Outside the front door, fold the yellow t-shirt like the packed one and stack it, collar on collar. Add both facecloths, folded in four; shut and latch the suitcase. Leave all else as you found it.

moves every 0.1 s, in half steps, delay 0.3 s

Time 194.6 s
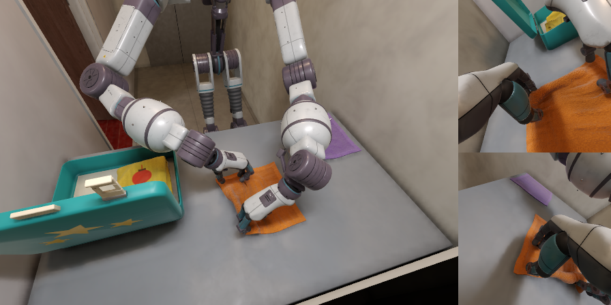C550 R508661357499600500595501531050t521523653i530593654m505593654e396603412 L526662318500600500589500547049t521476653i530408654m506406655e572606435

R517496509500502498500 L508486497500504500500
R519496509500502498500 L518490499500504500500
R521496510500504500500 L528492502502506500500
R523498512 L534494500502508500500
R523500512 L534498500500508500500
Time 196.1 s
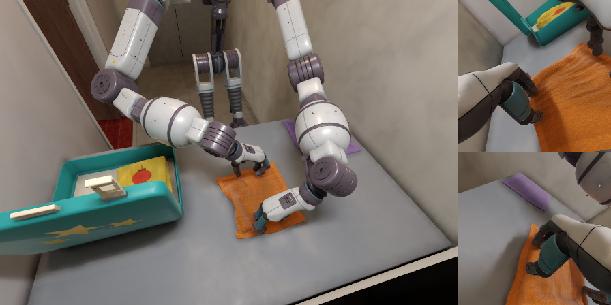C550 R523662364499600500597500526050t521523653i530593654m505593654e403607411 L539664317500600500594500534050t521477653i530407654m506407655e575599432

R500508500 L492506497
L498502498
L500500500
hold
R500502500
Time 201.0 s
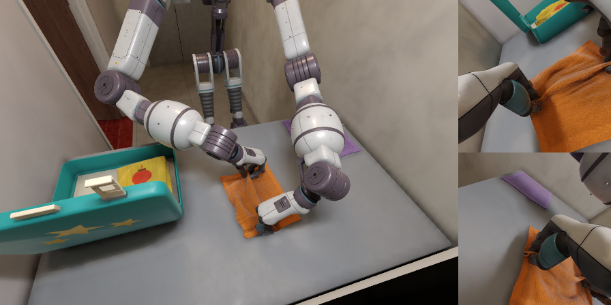C550 R524666364500600500597500526002t521542653i531565655m506564654e404609412 L536667316500600500594500534002t522458654i530436655m506436654e571599430

hold
R498510500
L500508500
hold
hold
hold
hold
L500510500
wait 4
R500508500t502517495i499488496m500496498 L500506500t501479494i499513495m500504498
R500504500t503525491i498483493m500493497 L500504500t502471490i499518492m500507496
R498502500t503527490i498482492 L500502500t503469489i499520492
R498498500 L502498500
R500492500i500482492m501494497 L502492500
R500486500 L500486500
R500482500 L500482500t505470489
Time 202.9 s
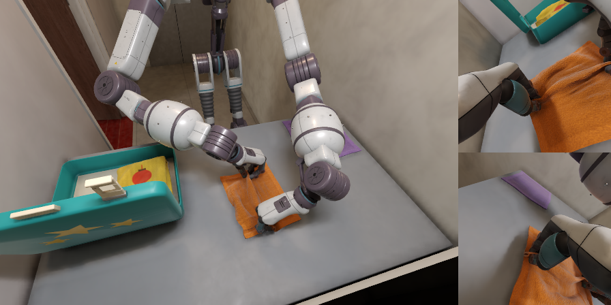C550 R523666364500600500597500526000t520543653i528564655m505563654e404609412 L536667316500600500594500534000t520456654i526435655m506436654e572599431

R500480500 L500480500
R500476500 L500476500
R500476500 L500478500
R500486502 L500486500
hold
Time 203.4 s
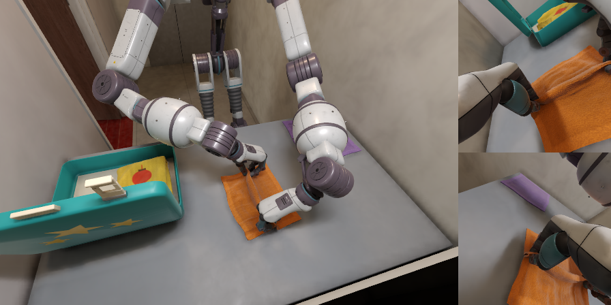C550 R524661364500600500597500526000t520543653i527564655m506563654e404608411 L537662316500600500594500534000t519456654i525435655m506436654e573599431

hold
hold
hold
hold
hold
L498504500
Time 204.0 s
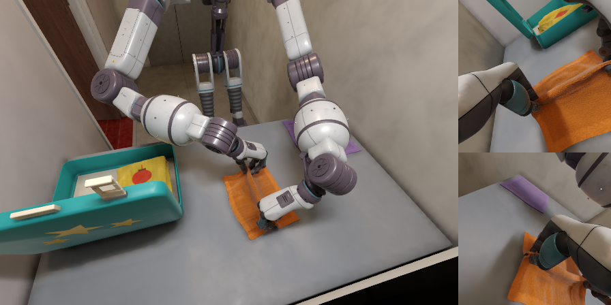C550 R523658364500600500597500526000t520543653i527564655m506563654e403607411 L537659316500600500594500534000t519456654i525435655m506436654e574599431

hold
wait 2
R502488500500500502500 L502486502500500504500
R502472500498500506500 L502472502497500508500
R502462500495500510500 L502462502497500510500
R502462502497500514500 L502462502497500512500
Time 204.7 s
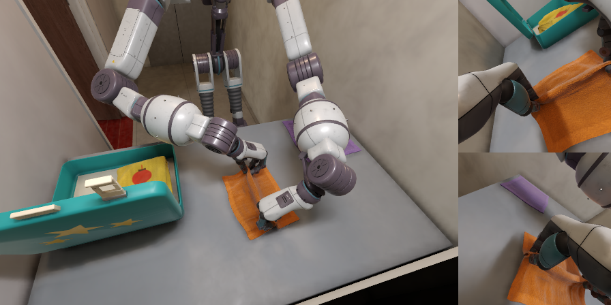C550 R523658364499600500597500526000t520543653i527564655m506563654e403607411 L536660316500600500594500534000t519456654i525435655m506436654e574599431

R504460502497500516500 L504464502495500516500
R506462500495500518500 L506468502495500518500
R510466503493500520500 L508470503495500520500m501508496
R512468503493500520500 L510468503492500522500
R512472503494500522500 L512472505492500522500
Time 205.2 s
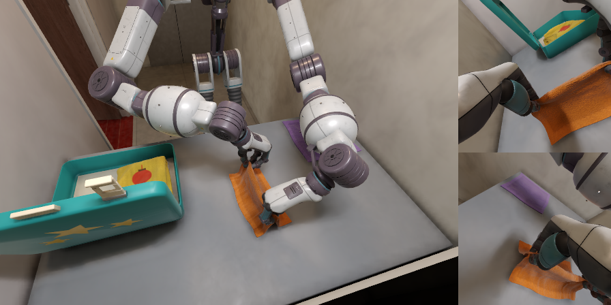C550 R524648364489599496596512525000t520543653i527564655m506563653e406602406 L537649316489599496593512534000t519456654i525435655m505436654e577600433

R512474505494500522500 L512474505495500520500
R512474503495500520500 L512478503495502520500
R512476503495500520500 L512478503495502520500
R512480505495500518500 L510482503495500518500
R512482505495500516500 L510482503495500516500
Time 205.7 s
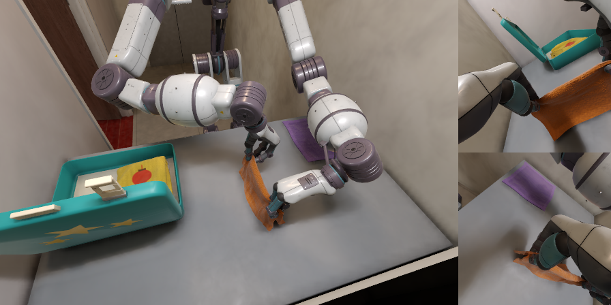C550 R526639365469594490591533524000t520543653i527564655m506563653e416595397 L539641317469594490589533532000t519456654i525435655m506435654e580604437

R510486505495500514500 L508486505495500514500
R508488503495500512500 L506490502497500512500
L504498502
L500498500500500502500
L500500500
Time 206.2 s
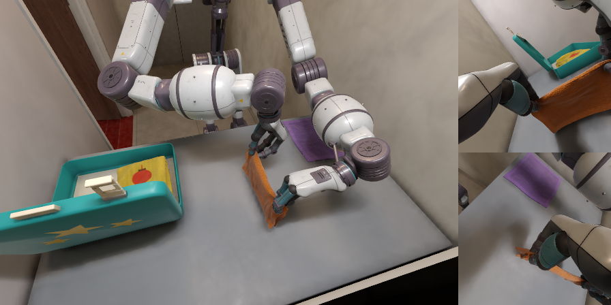C550 R528635366456589486586546522000t520543653i527564655m506563653e424591393 L541636318456589486583546531000t519456654i525435655m506435654e581606439

hold
hold
hold
hold
hold
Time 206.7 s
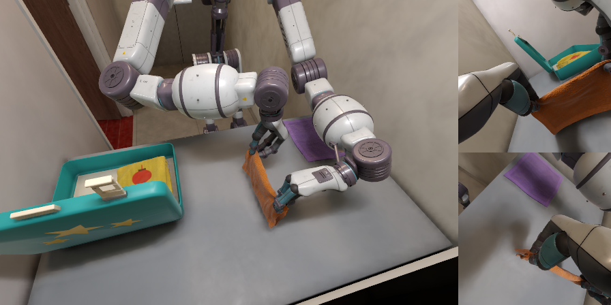C550 R528634366455588486586547522000t520543653i527564655m506563653e425591392 L541636318455588486583547531000t519456654i525435655m506435654e581606439

hold
hold
hold
hold
hold
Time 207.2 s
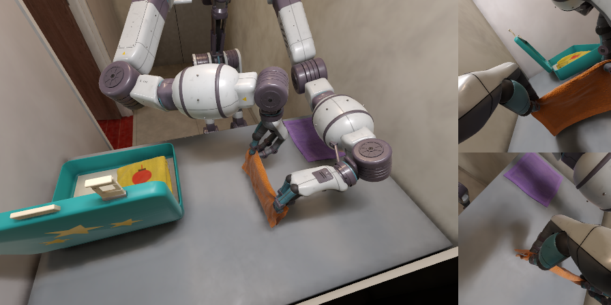C550 R528634366456588486586547522000t520543653i527564655m506563653e425591392 L541636318456588486583547531000t519456654i525435655m506435654e581606439

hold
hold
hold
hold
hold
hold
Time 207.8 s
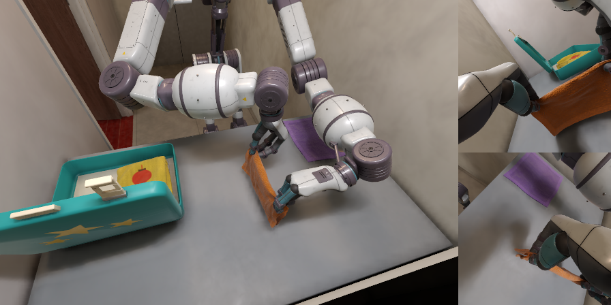C550 R528634366456588486586547522000t520543653i527564655m506563653e425591392 L541636318456588486583547531000t519456654i525435655m506435654e581606439

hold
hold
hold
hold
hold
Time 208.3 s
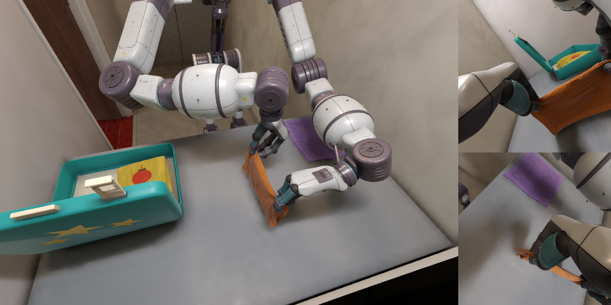C550 R528634366456588486586547522000t520543653i527564655m506563653e425591392 L541636318456588486583547531000t519456654i525435655m506435654e581606439

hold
R506502502500500502500 L506504502500500502500
R514506503 L512508505
R518510505500500504500 L518510505498500504500
R520512505498500504500 L520510505498500504500
R522512508498500504500 L520512505500500504500
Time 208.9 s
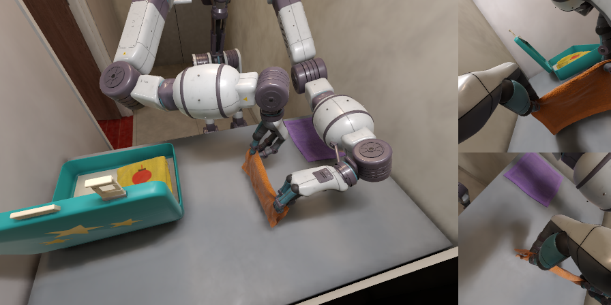C550 R529635366455588486585547522000t520543653i527564655m506563653e426591392 L542637318455588486583547531000t519456654i525435655m506435654e582607439

R522514508498500504500 L520514505500500504500
R522516508500500504500 L522516506498500504500
R523518508500500504500 L523518508498500504500
R523520508498500504500 L525520508500500504500
R523522508498500504500 L525522508500500504500
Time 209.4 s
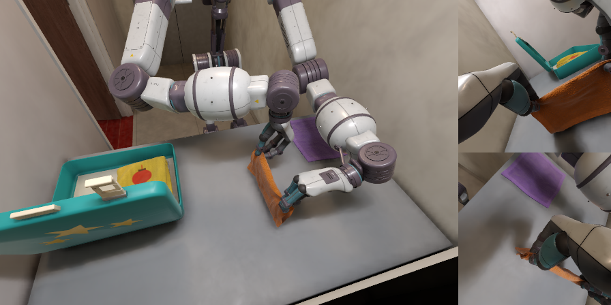C550 R535638368452586485583551521000t520543653i527564655m506562653e433593392 L547640320452586484581551530000t519456654i525435655m506435654e583608441

R523524508498500504500 L523524508498500504500
R523524508498500504500 L522526508
R523526510 L523526508500500504500
R523526508500500502500 L523526508500500504500
R525528508500500504500e528502500 L525528508
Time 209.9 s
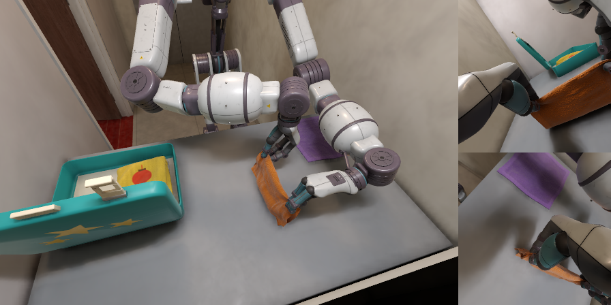C550 R541644370448584484581554521000t520543653i527564655m506562653e440595392 L554646322449584483579554529000t519456654i525435655m506435654e585609442

R525526508 L525528508500500502500
R525524508498498502500 L525526508
R523526510 L523524508498500502500
R523524510 L523522508
R522524508 L523522508
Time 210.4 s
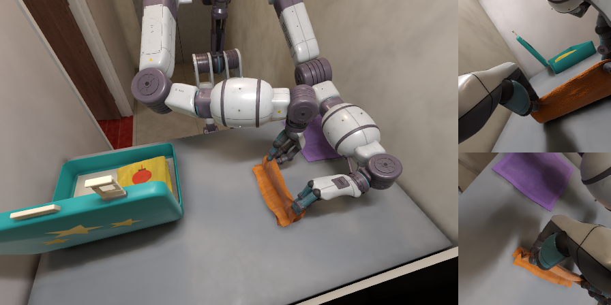C550 R548652372446582483580556521000t520543653i527564655m506562653e448596393 L560653324447583483578556529000t519456654i525435655m506435654e587608442

R523522508498500502500 L524522506
R522520508 L522520506500500502500
R522516506 L522518506
R520516507 L520518507
R518514505 L518514507
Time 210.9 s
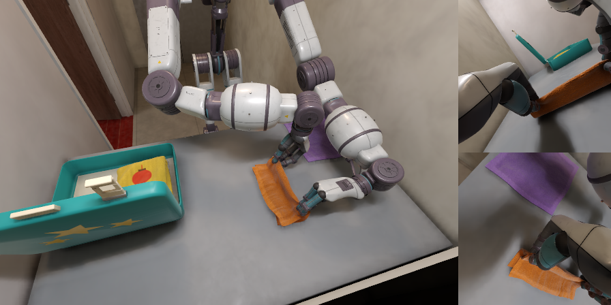C550 R554658374445582482579558520000t520543653i527564655m506562653e454599395 L567659326446582482577557528000t519456654i525435655m506435654e589606442

R516512505 L518512505
R516510505 L516510503
R514508505 L514506503
R508506503 L508504503
hold
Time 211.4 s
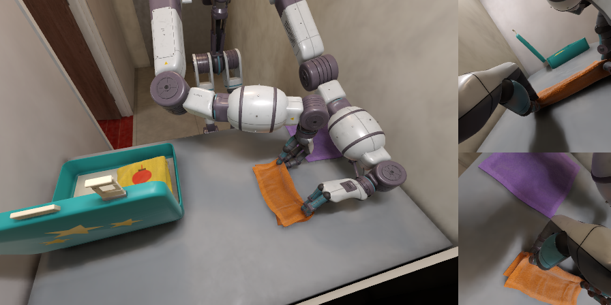C550 R559661376445582482579558520000t520543653i527564655m506562653e459600396 L571663328445582482577558528000t519456654i525435655m506435654e590603440

L500500500
hold
hold
hold
hold
hold
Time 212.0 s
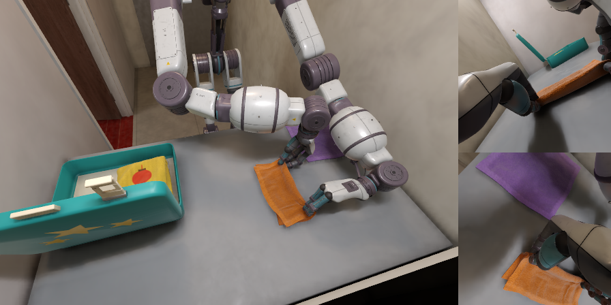C550 R560662376445582482579558520000t520543653i527564655m506562653e460600396 L573664328445582482577557528000t519456654i525435655m506435654e591603440

L500498500
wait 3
R500498500502500496500t504522492i502486494m500498498 L502500500500500498500t504475491i503518493m500504497
R500498500503502492500t502503498i502506500m500513501 L502500500502498496500t503496497i503499499m500489500
R500498500503502490500t501479500i503530502m500531502 L500498500502498494500t502519500i504473502m500471502
R498498502505500490500t501471501i501533500m500535502 L500498500503500492500t502528500i503468500m500467501
R500496500505500488500t501470500i501528499m500526500 L502496500503500492500t501530500i503470500m500475500
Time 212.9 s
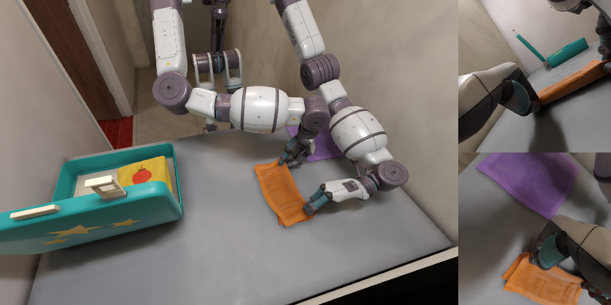C550 R560662376446582483580557521000t520543653i527564655m506563653e459601396 L573663328446582482577557528000t519456654i525435655m506435654e591603441

R500496500505500486500t500486499i500514498 L502496500503500492500t500516500i501485498m500489499
R500498500505500484500t500497499i500505499 L502498502503500490500t500504499
R498496500505500482500t500501500m500501500 L502496502503500490500t500501500i500499499
R500496500505500482500 L502496502505500490500t500499500
R500496500505500484500 L502496500503500490500
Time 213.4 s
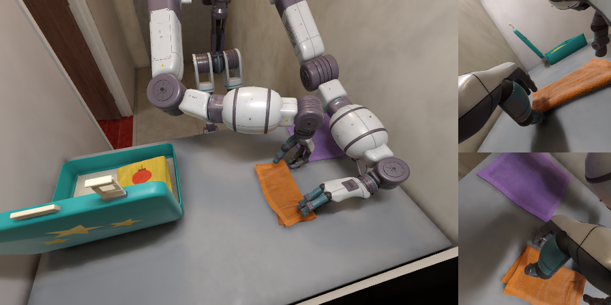C550 R560661376456589487586546523065t522515653i530600654m506600654e452603398 L573663328453587484581550530063t521484653i530401655m505400655e592606443

R500496498505502484500 L504494500503500490500e512498507
R500496500505500484500 L506496502503500490500
R500494500505500484500 L506494500503500490500
R500496500505500484500 L504498502505500490500
R500498498505500486500 L502496500503500492500
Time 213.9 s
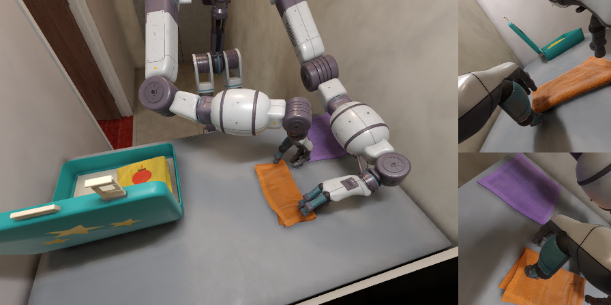C550 R561661376469595491592532524064t521516653i530600654m506601654e446606400 L574662329460591487585542532063t521484653i530401655m505400655e593607445

R500494498505500488500 L502496500503500492500
R500496500503500490500 L502498502503500492500
R500498500503500490500 L502496500
L502498500500500498500
hold
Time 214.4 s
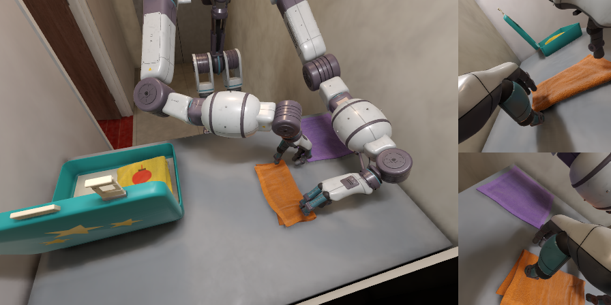C550 R562659376482598495595519525064t521516653i530600654m506601654e441609402 L576661329468594490588533533063t521484653i530401655m505400655e595606446

R500500500
hold
Lt500501500i500498500m500498500
R498498500500502498500 L500496500502498498500t500505500i500495500m500495500
R496494498500504498500 L502494502502496496500t500508500i500491500m500492500
R494492498500506496500 L502494502502494496500t500511500i500489500m500490500
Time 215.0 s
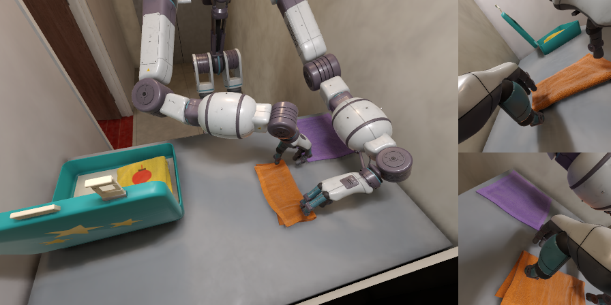C550 R562659376486599496596514525064t521516653i530600654m506601654e439610403 L576661329470595490589531533063t521484653i530401655m505400655e596606446

R496492498500506496500 L502496502502492496500t500512500i500489500m500489500
R494494498502504496500 L502494502504492496500t500512500i500489500m500489500
R494492496502504496500 L504494502504494494500t500512500i500489500m500489500
R492494495500506496500 L504492502502494494500t500509500i500491500m500491500
R492494497500508496500 L502492504502492494500
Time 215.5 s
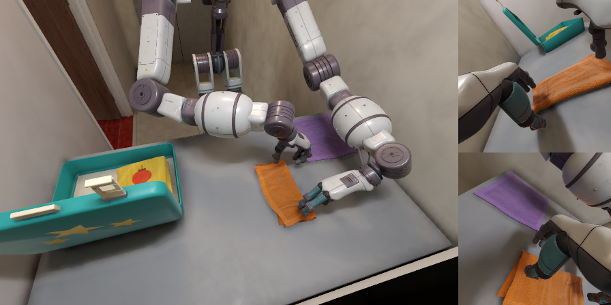C550 R561657376489599497597512521064t521516653i530600654m506601654e437610404 L577659329474596491588527538089t521496654i530387655m505388655e597608448

R492492497500508494500 L504492504504490494500
R494490496500506494500 L506492504504490494500
R492492493502506494500 L506492506504490494500
R492494493502508494500 L506494506504490494500
R490494493500508494500 L506490506505490492500
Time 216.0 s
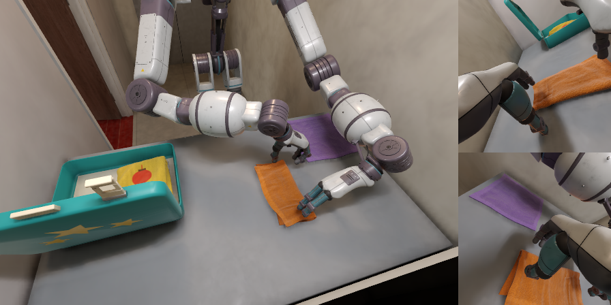C550 R559655375493600498599507516064t521516653i530600654m506601654e433611405 L578657330480598493586521546110t521507654i530376655m505377655e599610451

R490492493500508494500 L508490507505490492500
R490494493500510494500 L507490509504488494500
R490496493500512496500 L509492511504482494500
R490496493500512498500 L509492513504476496500
R491494491500514500500 L509490515502472498500
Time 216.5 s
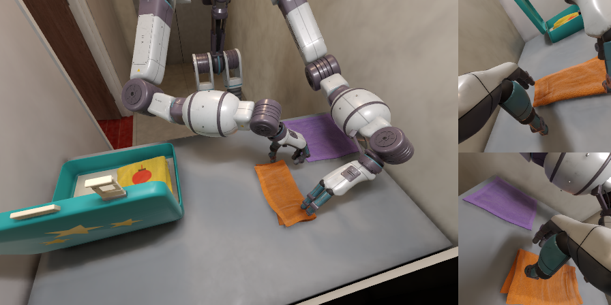C550 R557653373499600500600501507064t521516653i530600654m506601654e427613407 L580655333487599496582513556110t521507654i530376655m505377655e602612456

R489496489500516500500e484498501 L511490519502472496500
R487496489500516500500 L512490525502470496500
R485496489500516500500 L512488527502468498500
R485496487500516500500 L514488529502468498500
R487496487500516500500 L514488533504468496500
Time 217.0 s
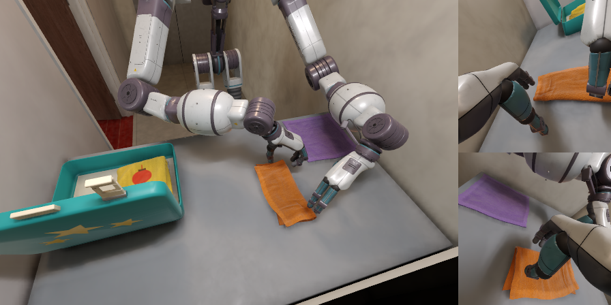C550 R554652371500600500600500495064t521516653i530600654m506601654e424613408 L583652336492600496568508573110t521507654i530376655m505377655e604617463

R487496485500516500500 L511490537504468496500
R487498485500516500500 L511492537502468496500
R487498485500516500500 L511494539502468496500
R491498487500516500500 L509492541504466496500
R491498485498518500500 L509492541504466496500
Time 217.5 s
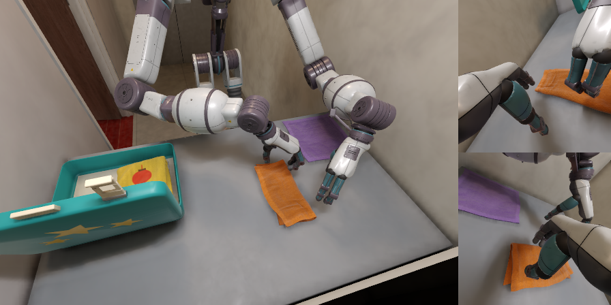C550 R550651367500600501598500479064t521516653i530600654m506601654e420614410 L587649346496600497540504592110t521507654i530376655m505377655e608624478

R493500485498518502500 L507496541504466496500
R495500486500518502500 L505500540504468496500
R499500486500518500500 L503500542502470496500
R501500486500520500500 L501500544502474498500
R501502486500522500500 L498502548502476500500
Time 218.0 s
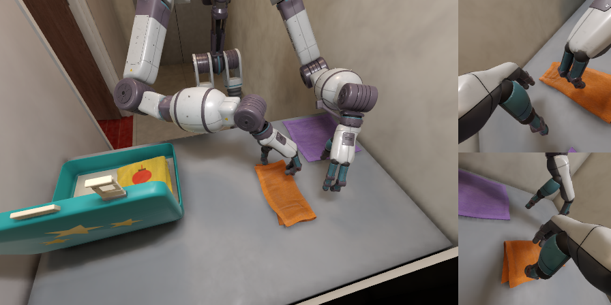C550 R548651363500600500593500463064t521516653i530600654m506601654e419615411 L590647358499600499509501600110t521507654i530376655m505377655e606630489

R503502484498522500500 L496502550500476500500
R503504482498522500500 L494506554500476498500
R501502480498522500500 L494504556500476498500
R501504480500522502500 L494504556502476500500
R503506482500520502500 L492506556502478500500
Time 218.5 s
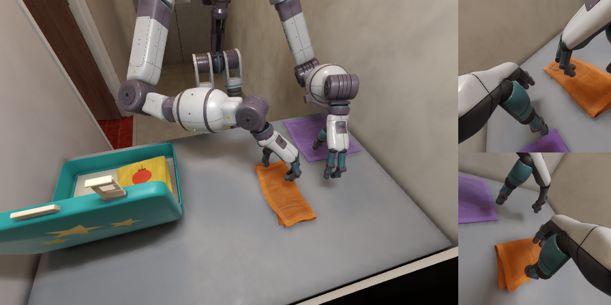C550 R548651359500600501584500445064t521516653i530600654m506601654e422618413 L589648371500600499485501599110t521507654i530376655m505377655e603636501

R505506482498520500500 L492506554502478500500
R503506484498520500500 L494506550502478500500
R503504486500520500500 L495506546502478498500
R505504488500520500500 L495506544500480498500
R505506490498520502500 L495506540500486500500
